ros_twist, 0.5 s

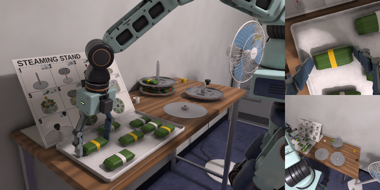R 470 500 27, 17 -2 -99, -8 -100 0, 99. Base. Camera 11 917 379, 53 -79 -31, -83 -56 1

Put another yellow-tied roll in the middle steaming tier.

twist: {linear: {x: 0.000, y: 0.000, z: 0.000}, angular: {x: 0.00, y: 0.00, z: 0.01}}
gripper: {position: 0.086}
cmd_vel: {linear: {x: 0.000, y: 0.000}, angular: {z: 0.000}}
